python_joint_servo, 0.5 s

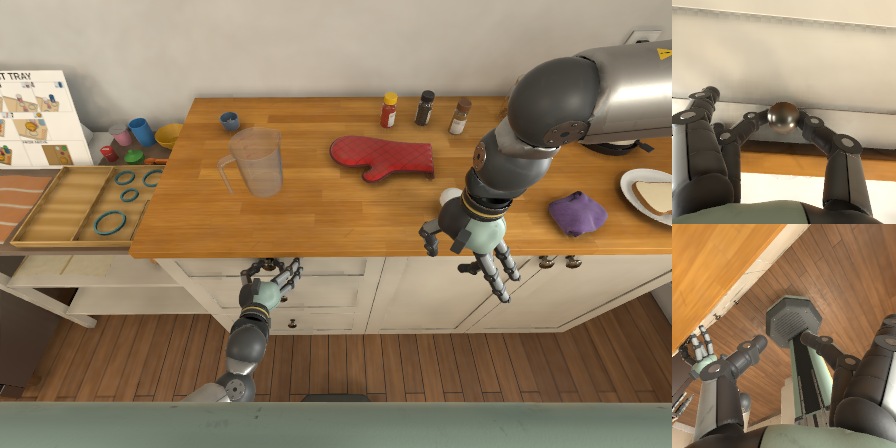R joints 119 45 -117 135 -72 10 -58, 385 -197 1066, 0 0 -100, -57 -82 0, 39, tips 0 -29 145, 23 103 129, 0 27 147, -23 101 131. L joints -12 29 -48 104 47 -16 -71, 489 172 840, 94 -1 -34, 0 100 0, 20, tips 0 20 144, 23 -77 145, 0 -18 146, -23 -81 143. Torso joints 827. Base. Head 0 55. Camera 125 1 1543, 57 0 -82, 0 -100 0
right.servo_j([2.071, 0.781, -2.037, 2.355, -1.254, 0.179, -1.013])
right.gripper.move(0.039)
right.move_thumb(0.000, -0.029, 0.145)
right.move_index(0.023, 0.103, 0.129)
right.move_middle(0.000, 0.027, 0.147)
right.move_ring(-0.023, 0.101, 0.131)
left.servo_j([-0.214, 0.504, -0.845, 1.821, 0.813, -0.286, -1.243])
left.gripper.move(0.020)
left.move_thumb(0.000, 0.020, 0.144)
left.move_index(0.023, -0.077, 0.145)
left.move_middle(0.000, -0.018, 0.146)
left.move_ring(-0.023, -0.081, 0.143)
torso.move(0.827)
base.move(0.000, 0.000, 0.000)
head.move(0.002, 0.960)

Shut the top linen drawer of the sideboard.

right.servo_j([2.071, 0.781, -2.038, 2.354, -1.254, 0.179, -1.014])
right.move_middle(0.000, 0.028, 0.147)
right.move_ring(-0.023, 0.103, 0.129)
left.servo_j([-0.214, 0.494, -0.845, 1.819, 0.820, -0.292, -1.249])
left.gripper.move(0.044)
left.move_thumb(0.000, 0.035, 0.144)
left.move_index(0.023, -0.094, 0.136)
left.move_middle(0.000, -0.031, 0.146)
left.move_ring(-0.023, -0.093, 0.137)
